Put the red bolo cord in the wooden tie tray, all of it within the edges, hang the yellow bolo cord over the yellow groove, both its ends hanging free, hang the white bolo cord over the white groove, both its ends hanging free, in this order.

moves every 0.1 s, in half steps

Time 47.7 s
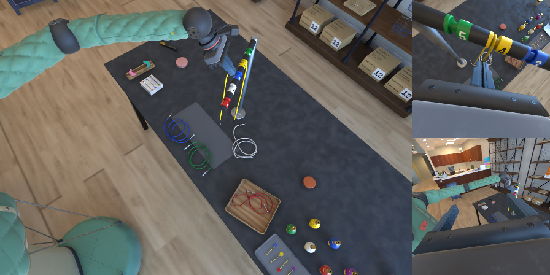C564 R461597238486507599598490515110e444695114 L523671400556581484473500404002e370656429

hold
hold
hold
hold
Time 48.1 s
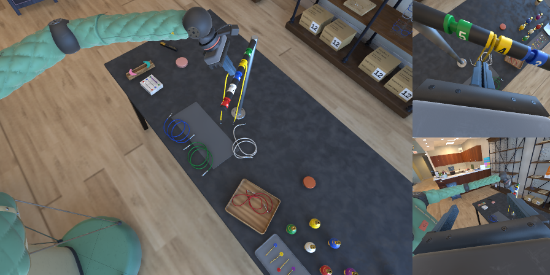C564 R461597238486507599598490515110e444695114 L523671400556581484473500404002e370656429

hold
hold
hold
hold
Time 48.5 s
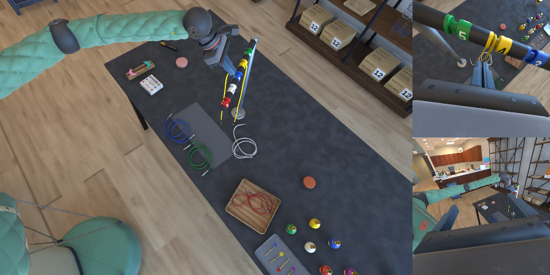C564 R461597238486507599598490515110e444695114 L523671400556581484473500404002e370656429

hold
hold
hold
hold
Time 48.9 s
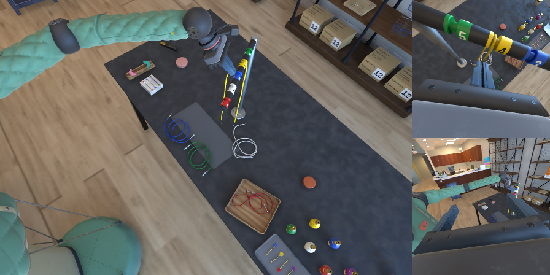C564 R461597238486507599598490515110e444695114 L523671400556581484473500404002e370656429

hold
hold
hold
hold
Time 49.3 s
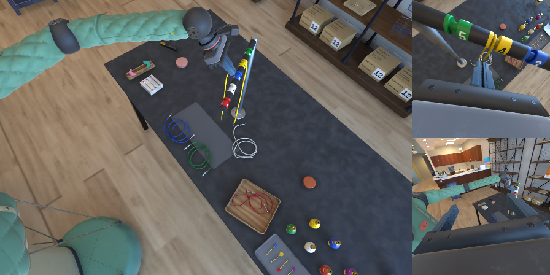C564 R461597238486507599598490515110e444695114 L523671400556581484473500404002e370656429

hold
L496496501500500500524
hold
hold
hold
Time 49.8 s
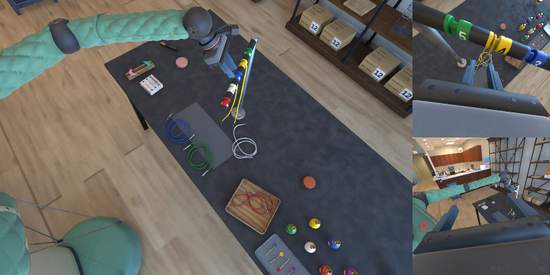C564 R461597238486507599598490515110e444695114 L523671400556581484473500404026e370656429

hold
hold
hold
L485496505500500500496
